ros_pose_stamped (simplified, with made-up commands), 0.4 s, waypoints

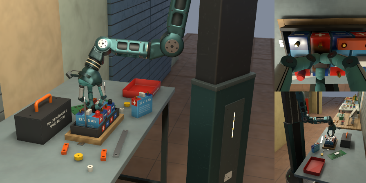R 296 286 890, 0 0 -100, 0 -100 0, 8, tips 0 -7 149, 6 4 149, -19 11 150. Base. Camera -842 1039 1450, 71 -62 -35, -66 -75 0
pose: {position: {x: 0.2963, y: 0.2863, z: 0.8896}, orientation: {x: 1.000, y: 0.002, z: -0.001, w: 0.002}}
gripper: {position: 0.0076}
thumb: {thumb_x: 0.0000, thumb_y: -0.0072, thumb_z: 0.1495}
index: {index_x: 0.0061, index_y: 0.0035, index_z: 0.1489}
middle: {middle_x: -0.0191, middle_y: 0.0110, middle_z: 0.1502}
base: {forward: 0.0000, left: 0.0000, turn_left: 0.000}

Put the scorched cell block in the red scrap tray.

pose: {position: {x: 0.2967, y: 0.2868, z: 0.9280}, orientation: {x: 1.000, y: 0.002, z: 0.000, w: 0.001}}
gripper: {position: 0.0183}
thumb: {thumb_x: 0.0000, thumb_y: 0.0154, thumb_z: 0.1333}
index: {index_x: -0.0221, index_y: -0.0126, index_z: 0.1228}
middle: {middle_x: 0.0132, middle_y: -0.0072, middle_z: 0.1261}
base: {forward: 0.0000, left: 0.0000, turn_left: 0.001}
